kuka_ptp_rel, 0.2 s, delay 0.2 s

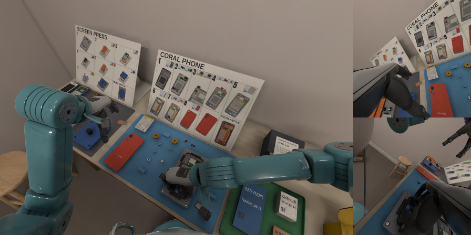R joints 55 33 -99 122 28 -50 43, 271 2 17, -13 5 -99, 48 87 -2, 26, tips 16 18 107, 16 76 108, 6 44 64. L joints 22 13 -10 136 9 -113 18, 426 212 187, 0 0 -100, -100 0 0, 96, tips 15 12 123, 21 -106 124, 4 -106 125. Torso joints 340. Base. Head 0 52. Camera 132 0 588, 62 0 -78, 0 -100 0

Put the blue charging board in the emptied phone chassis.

R: GRIP(11.4)
R: SET_thumb({thumb_x -1.2, thumb_y -1.0, thumb_z 0.0})
R: SET_index({index_x 0.5, index_y -1.0, index_z -1.1})
R: SET_middle({middle_x 0.0, middle_y 1.0, middle_z 0.1})
